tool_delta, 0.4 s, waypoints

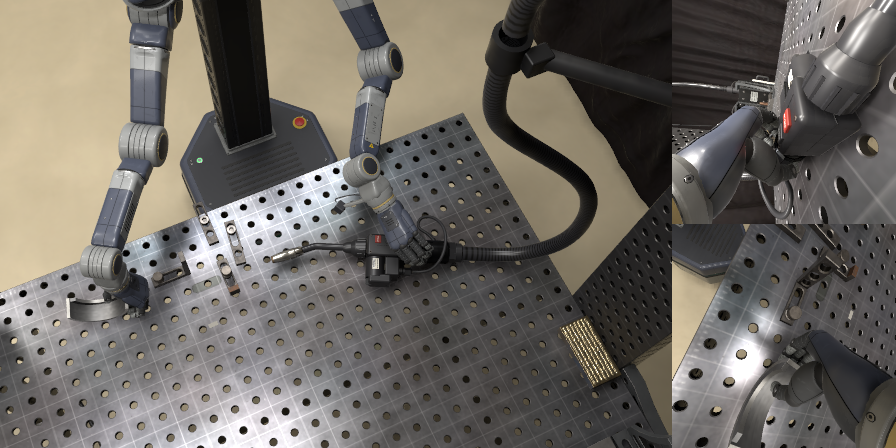R -449 1785 601, -52 84 -15, 83 54 16, 32, tips 15 23 124, 21 70 125, 4 71 125, -12 71 121, -28 73 110. L 237 1784 732, 66 74 -11, -9 23 97, 49, tips 15 -16 124, 21 -80 125, 4 -80 126, -13 -74 121, -28 -74 110. Camera 2668, 2 91 41, 100 -3 0

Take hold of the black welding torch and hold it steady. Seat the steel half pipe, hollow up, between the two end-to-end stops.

R499504499500501501499t500501501i500498500m500498500r500499500l500498500 L500501501499500500485t502474494i499517497m500511498r500502499l500500500
